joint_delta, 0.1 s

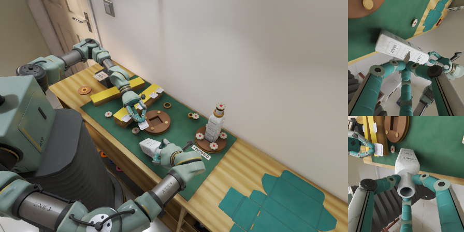R joints 91 33 -93 71 -72 95 -91, 537 -94 195, -29 65 -71, -4 -75 -66, 23, tips 0 -19 146, 17 11 146, -16 12 146. L joints 73 64 -88 126 -102 26 43, 463 116 164, 36 -80 -48, 88 13 46, 1, tips 0 8 146, 8 -4 146, -7 -4 146. Torso joints 326. Base. Camera 492 -510 898, 14 65 -75, 99 -16 4

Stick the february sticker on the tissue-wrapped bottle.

R500500500501501500500485t502513494i482490491m519489489 L469413532499295517693499t500497499i496502498m503501499 B500500500
